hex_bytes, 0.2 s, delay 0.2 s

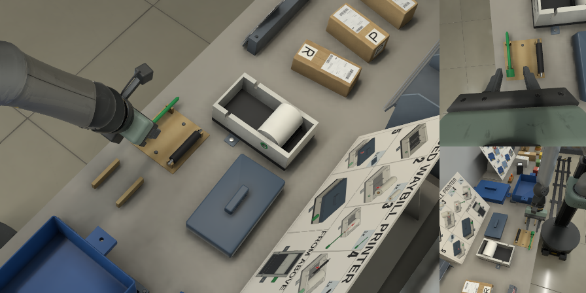R -84 1180 701, 31 87 37, 78 -1 -63, 44. Base. Camera 1245, 4 87 49, 100 -5 0

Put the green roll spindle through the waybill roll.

80080080080080080098F800800800
